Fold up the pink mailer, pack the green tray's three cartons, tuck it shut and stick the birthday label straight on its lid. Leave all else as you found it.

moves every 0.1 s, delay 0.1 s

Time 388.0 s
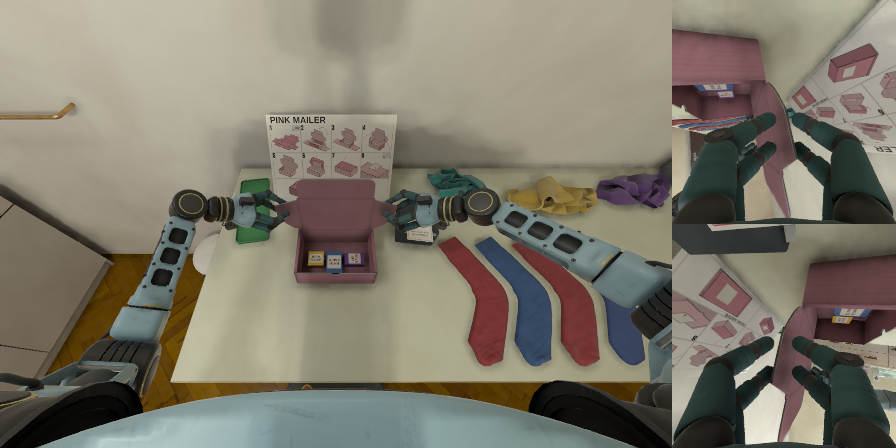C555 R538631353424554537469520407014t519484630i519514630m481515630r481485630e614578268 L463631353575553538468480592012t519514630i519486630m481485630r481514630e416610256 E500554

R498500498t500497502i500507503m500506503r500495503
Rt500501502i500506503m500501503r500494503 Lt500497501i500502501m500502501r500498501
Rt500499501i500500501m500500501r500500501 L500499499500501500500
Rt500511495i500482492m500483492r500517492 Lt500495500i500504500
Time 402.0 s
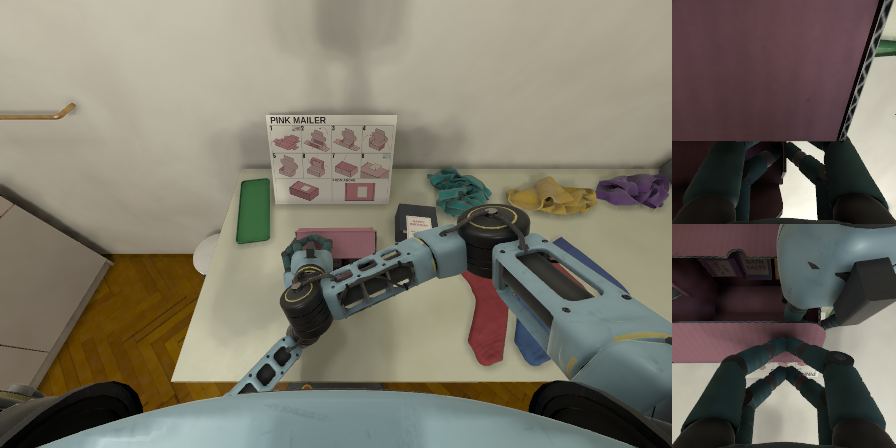C555 R488624323497555583400500496000t519497629i519507629m481507630r481497630e561579299 L476642333488497599401508488000t519506630i519494630m481493630r481505630e438617222 E500554

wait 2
L499499499500501501500t500490495i500519489m500520488r500484491
L498499499499502502500t500499500i500499500m500499500r500499500
L498499499499503503500t500502500i500498500m500498500r500502500
L498498499499503503500t500504500i500496500m500496500r500504500
L498498500499503503500t500511500i500491500m500491500r500511500
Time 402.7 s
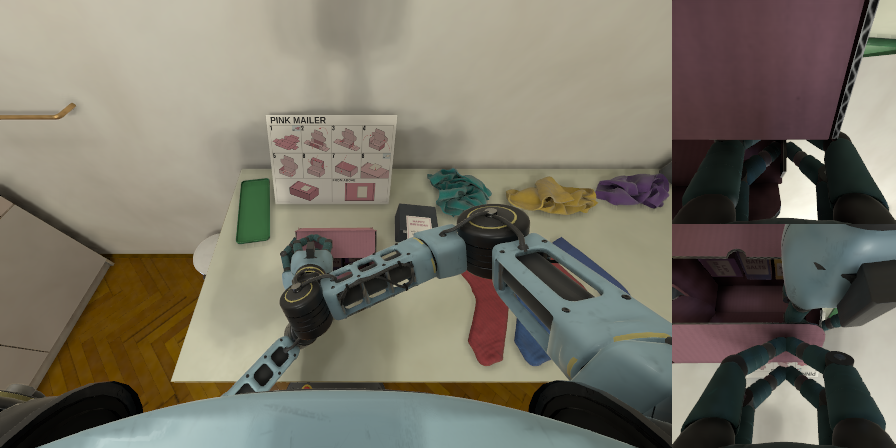C555 R488624323497555583400500496000t519497629i519507629m481507630r481497630e561579299 L476642333490498599401505490001t519508631i519491631m481490630r481507630e437617222 E500554

R501501500 L498499497499503503500t500512500i500490500m500490500r500513500
L498500484499503504500t500510500m500493500r500509500
L498500468500504503500t500504500m500497500r500505500
L498500458499504502500t500500501m500499501r500501501
